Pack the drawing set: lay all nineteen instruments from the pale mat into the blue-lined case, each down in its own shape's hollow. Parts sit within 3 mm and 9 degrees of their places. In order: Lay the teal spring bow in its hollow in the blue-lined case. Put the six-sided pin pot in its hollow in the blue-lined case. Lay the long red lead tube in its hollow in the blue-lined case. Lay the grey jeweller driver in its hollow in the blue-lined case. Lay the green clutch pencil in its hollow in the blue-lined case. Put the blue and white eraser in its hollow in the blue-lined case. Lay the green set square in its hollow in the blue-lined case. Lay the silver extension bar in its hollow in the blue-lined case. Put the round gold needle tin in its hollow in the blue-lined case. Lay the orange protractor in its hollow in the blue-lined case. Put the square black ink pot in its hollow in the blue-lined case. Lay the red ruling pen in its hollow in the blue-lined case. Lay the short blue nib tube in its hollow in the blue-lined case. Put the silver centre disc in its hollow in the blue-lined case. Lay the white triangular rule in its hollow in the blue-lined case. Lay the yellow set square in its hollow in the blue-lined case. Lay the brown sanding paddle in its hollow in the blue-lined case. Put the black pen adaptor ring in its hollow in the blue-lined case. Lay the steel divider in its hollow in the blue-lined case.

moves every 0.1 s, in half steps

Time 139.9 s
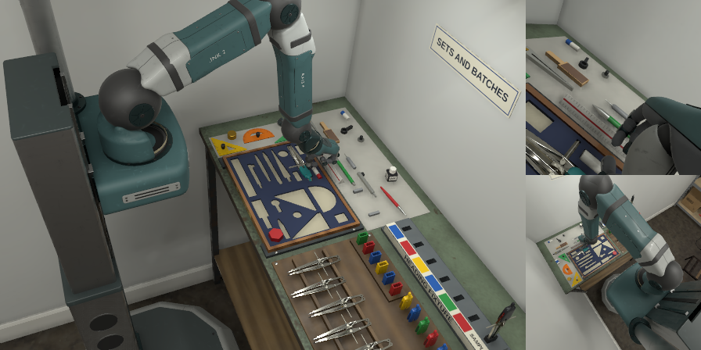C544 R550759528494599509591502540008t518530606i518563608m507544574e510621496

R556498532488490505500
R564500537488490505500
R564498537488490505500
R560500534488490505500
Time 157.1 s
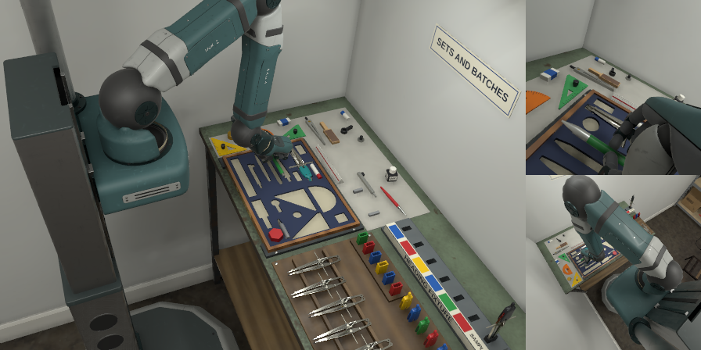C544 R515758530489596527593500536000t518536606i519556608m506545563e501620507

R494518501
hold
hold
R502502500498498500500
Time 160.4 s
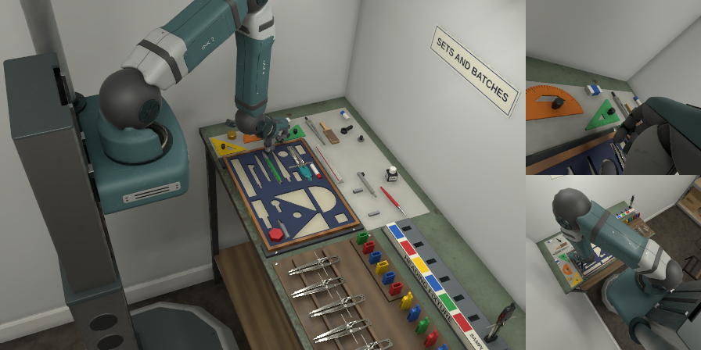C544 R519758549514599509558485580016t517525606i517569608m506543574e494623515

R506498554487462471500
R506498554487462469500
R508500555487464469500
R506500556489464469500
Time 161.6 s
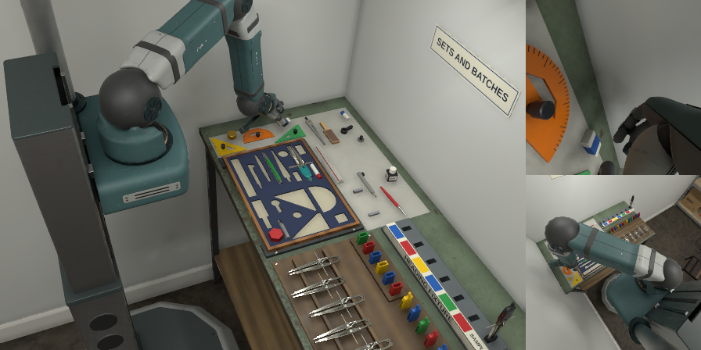C544 R525758582569571516480498598016t517525606i517569608m506543574e485634525

R500520516497492490500
R499514508
R498504502500498498500
hold
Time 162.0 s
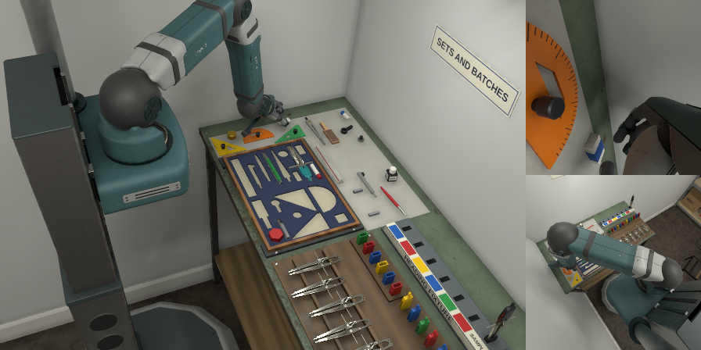C544 R525761584571568517476500597016t517525606i517569608m506543574e485637526

hold
R500506500
R502514498
R502518498
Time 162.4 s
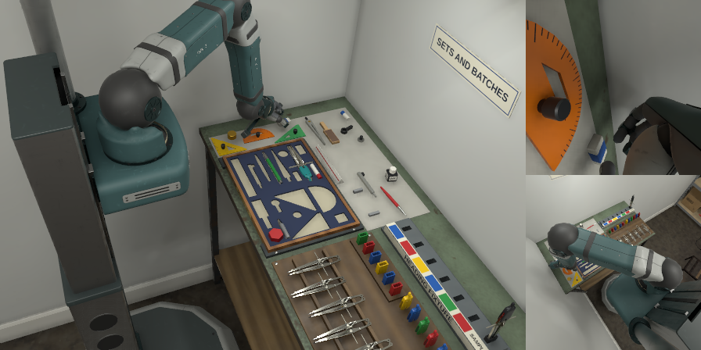C544 R525762584571568517476500597016t517525606i517569608m506543574e485639526

R500518500
R500516500500500502500
R500512500t501505500i501495500
R500506498500500500500
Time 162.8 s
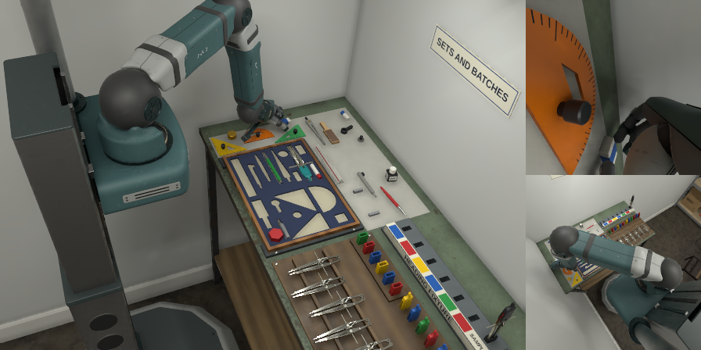C544 R525765584571568517477500597015t517526606i517568608m506543574e485642527

Ri500495500
Ri500495500
Rt500501500i500495500
Rt499498500i500499499
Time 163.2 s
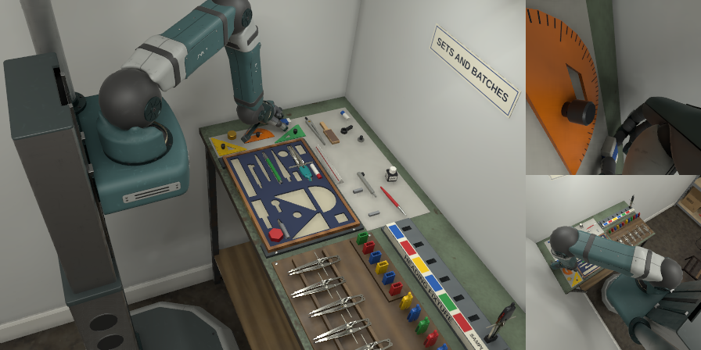C544 R525766584571568517476500597009t518529606i518563608m506543574e485642527

Rt500501499i501498498m500500498
Rt500502499i501498498m500500497
R500500500500500502500t501504499i501496499m500500497
R500500500499504508500t500504499m500500497
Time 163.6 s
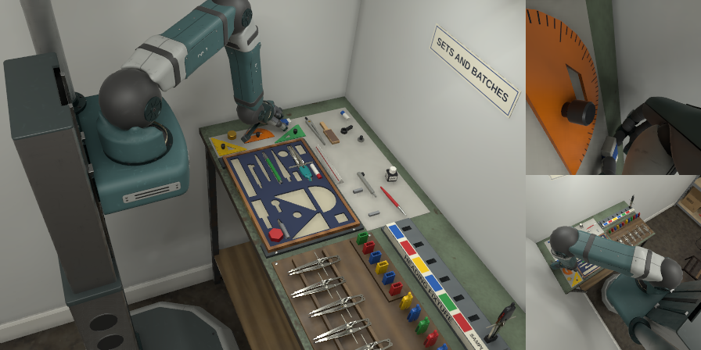C544 R525766584571568517477500597008t518530606i518562607m506543571e485642527

R500500500498510516500i500495499m500500497
R502500500496514523500m500500497
R502500500495516525500t500503499m500500497
R502500500497520528500m500500497
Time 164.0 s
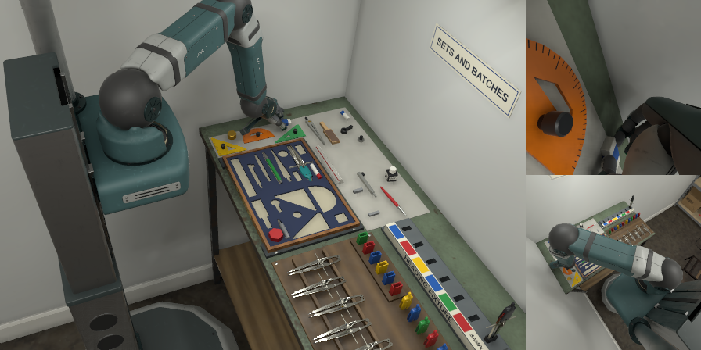C544 R525766584561579509486500599007t518531606i518562608m506544568e485639526

R502500500497524530500
R502500500499526532500m500500497
R502500500499528530500
R500500500501528530500
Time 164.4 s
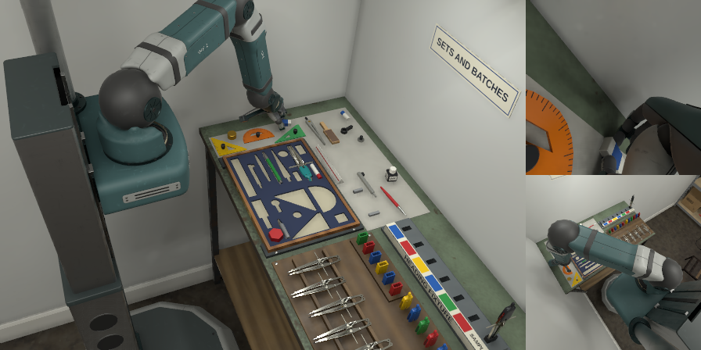C544 R525766583542591498505500600007t518531606i518562608m506544564e486636525

R500500500503530528500i501494497m500501498
R502502500505532528500
R502502500507532525500
R500502498509532525500
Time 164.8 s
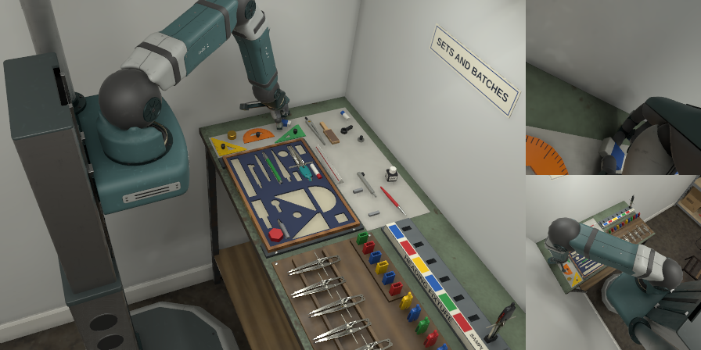C544 R524767583521598494528500596007t518531606i518562608m506545563e487636524

R500502498508534523500
R502500498510532521500
R502502498510530519500
R500502498510526517500
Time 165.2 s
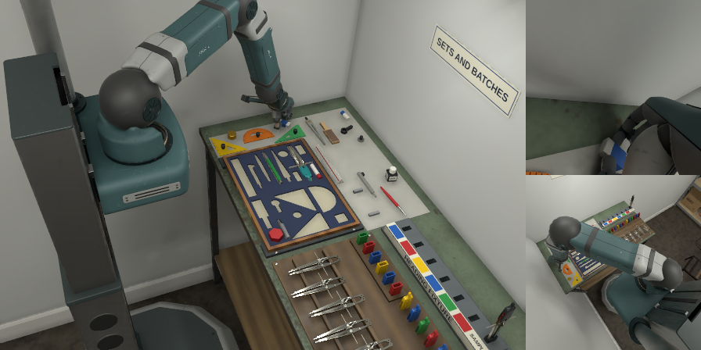C544 R523767583503600498551500586007t518531606i518562608m506545562e488636524

R500502500509524513500
R500502500509520511500
R500500498507516509500
R500488498503510506500
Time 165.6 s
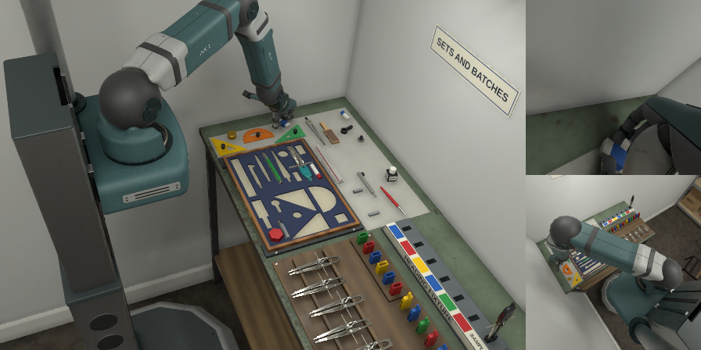C544 R523767583495600505563500577007t518531606i518562608m506545562e489636523

R502476496502504502500
R507464487502506502500
R511462473504512504500
R517464454509522507500
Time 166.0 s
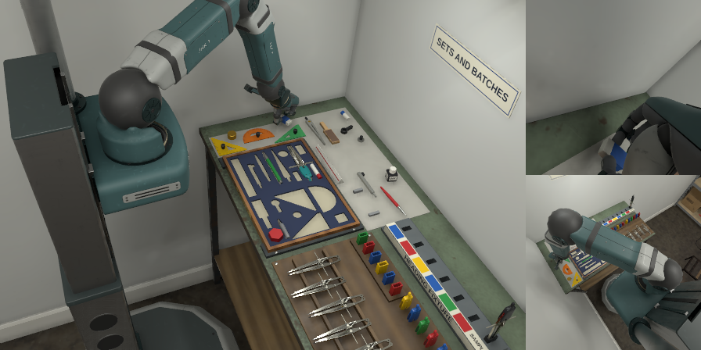C544 R524761580493599507568500573007t518531606i518562608m506545562e489629521

R524472437511530509500
R526484427513534511500
R528496421515536510500
R528500425515534508500
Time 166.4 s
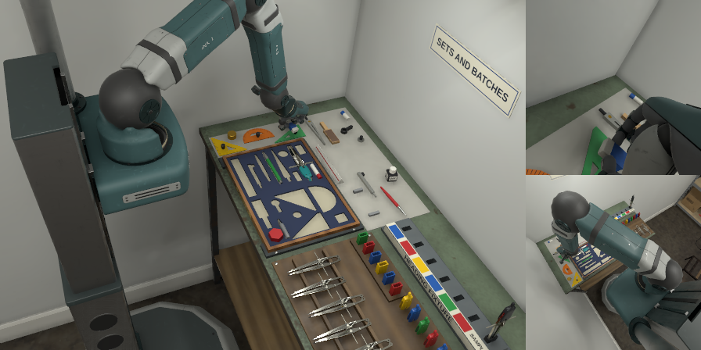C544 R529757566489597520584499554007t518531606i518562608m506545562e495623515

R527500431513532509500
R524502439511528507500
R519506450509522505500
R514514464506516503500
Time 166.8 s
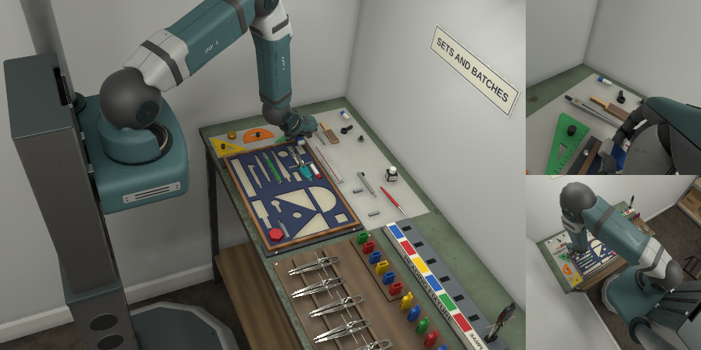C544 R534757553489594531594500535007t518531606i518562608m506545562e500623510

R510518477504510502500
R505514489
R502504496500502500500
hold
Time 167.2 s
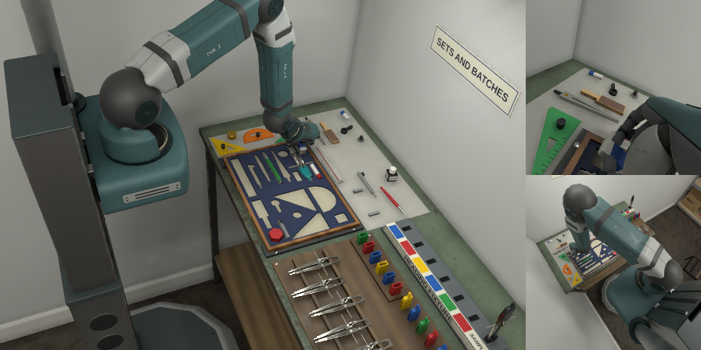C544 R535760550489594533595500531007t518531606i518562608m506545562e502625509

hold
R500502502498498500500
R500502504496496498500
R500502504496494498500
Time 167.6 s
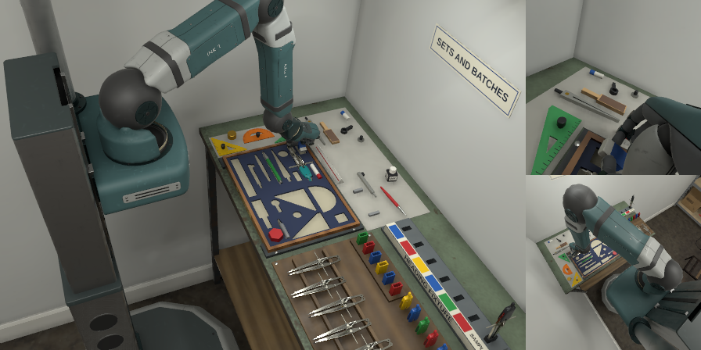C544 R535760551489594532595500532007t518531606i518562608m506545562e502625509

R498504504496494498500
R498508502
R500512500
R500512500
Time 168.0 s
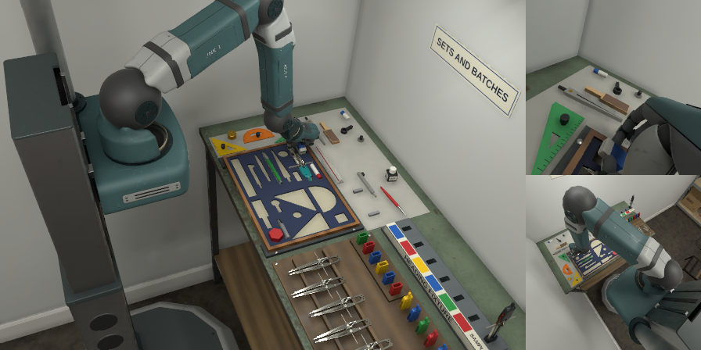C544 R535762551489595530594500535007t518531606i518562608m506545562e502627510

R500512500t500502499i501496498
Rt500501500i500498500
Rt500499500i500501500
Rt500496501i500503500
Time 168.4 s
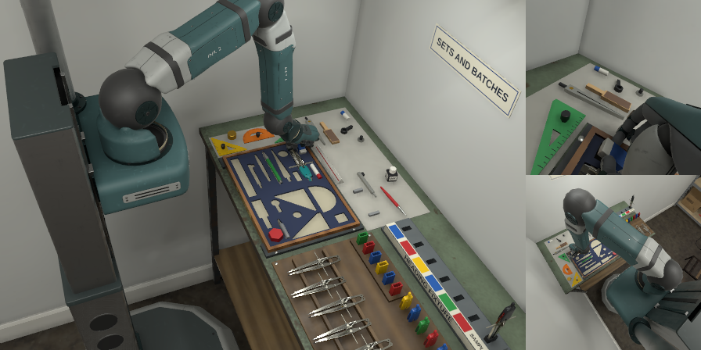C544 R535763551489595530594500535008t518531607i518562609m506545562e502628510

Rt499495500i499505499
hold
Rt500499499m500499504
Ri500501500m500498507
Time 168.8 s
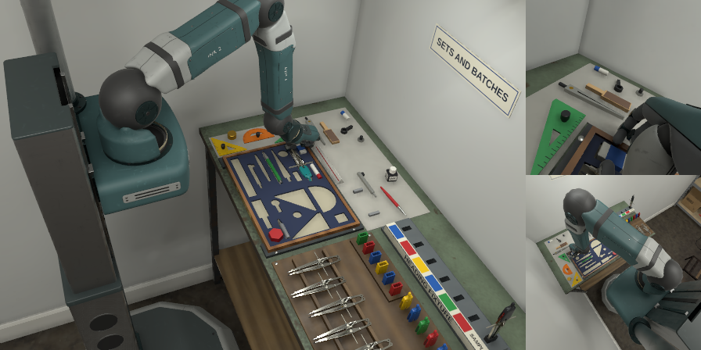C544 R535763551489595530594500535015t517526607i517567608m506544563e502628510

Rt500501500m500498507
Rm500500506
Rm500501505
hold
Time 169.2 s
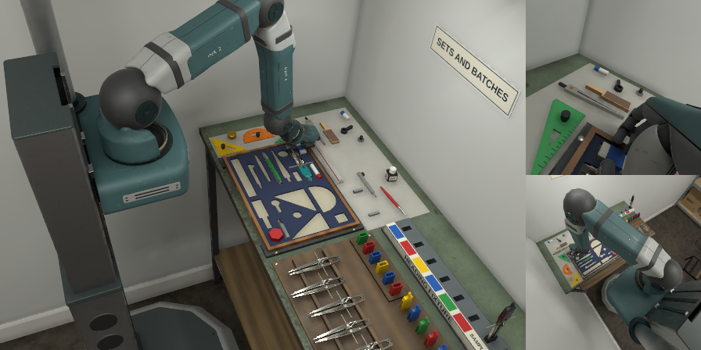C544 R535763551489595530594500535014t518527607i517567608m506543572e502628510

hold
R500486500m500500501
R499476506t500501500i500499500
R497482524500496500500t500502499i500498499
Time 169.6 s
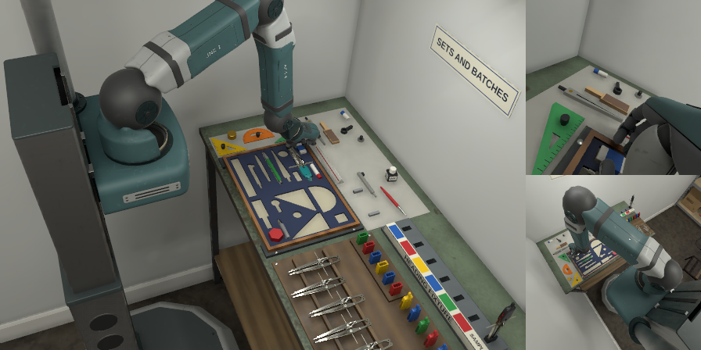C544 R535760552489595530594500535014t518527607i517567608m506543574e501626510

R495494545500492500500t500502500i500497500
R494500559500490500500t500502499i500498499
R493500565498488500500t500504499i500497499m500500497
R492500559498488500500t499500500i500499500m500501500
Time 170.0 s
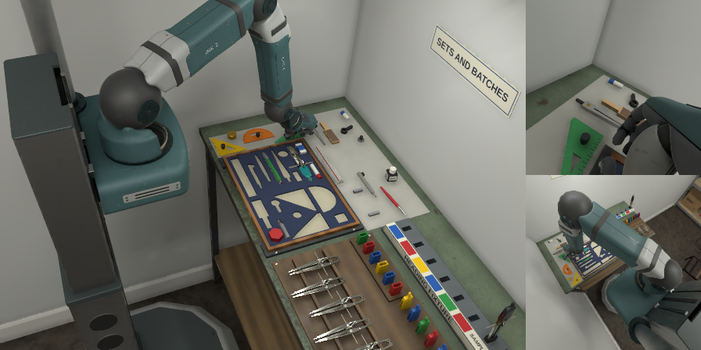C544 R534760563487595528591500542009t518530606i518565607m506543573e498627514

R493500551500492498500t500501500i500497500m500500499
R496506537502494500500t500499501i500501501m500500502
R496512523500496500500
R499510508
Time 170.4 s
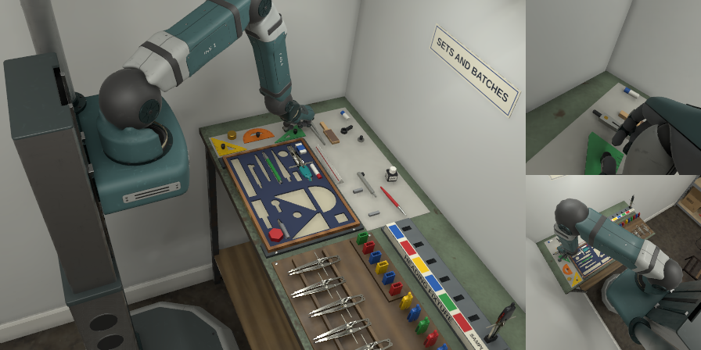C544 R533761571486595527589500546009t517530606i518564608m506543574e496630517

hold
R500500500
hold
hold
R500504500
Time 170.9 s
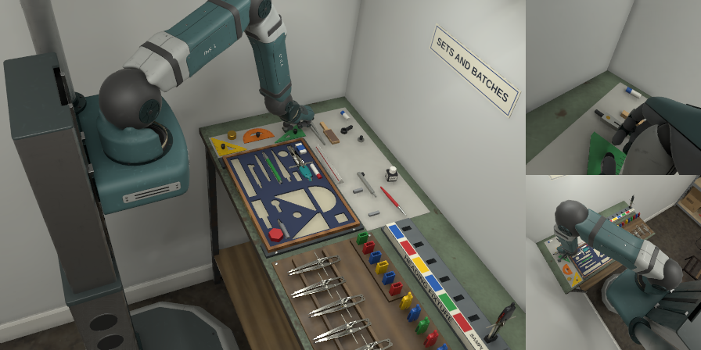C544 R533762572486595527589500546010t517530607i518565608m506543574e496631517

R500508500
R500512500
R500516500
R500516500
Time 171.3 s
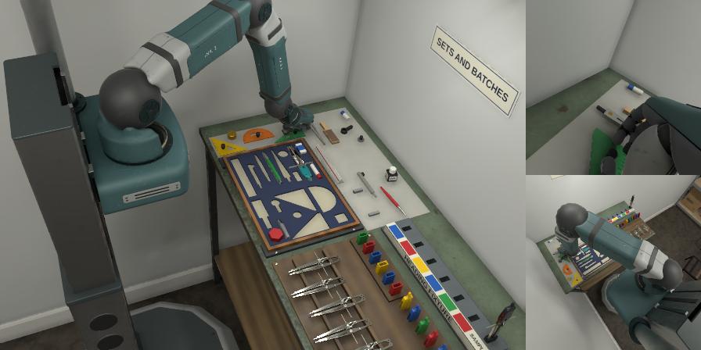C544 R533765572486595527589500546010t517530607i518565608m506543574e496633517

R500512500
hold
hold
Rt500505500i500495500
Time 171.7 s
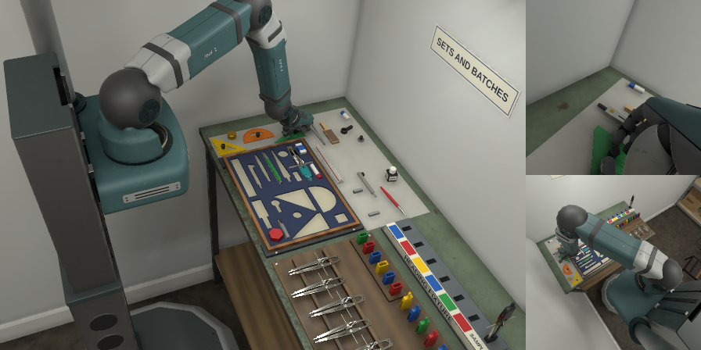C544 R533766572486595527589500546010t517530607i518565608m506543574e496634517

hold
Ri500495500
Ri501495500
Ri501495500
